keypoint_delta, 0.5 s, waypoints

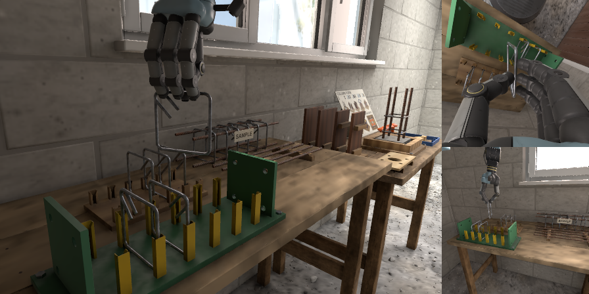R -70 35 553, -7 98 -20, -35 -21 -91, 2, tips 0 -14 176, 30 11 179, 0 11 178, -30 11 178. Camera 318, 0 25 97, 100 -2 0

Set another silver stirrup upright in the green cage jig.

R532546480486498503478500519t500510495i500493497m500496498r500494498
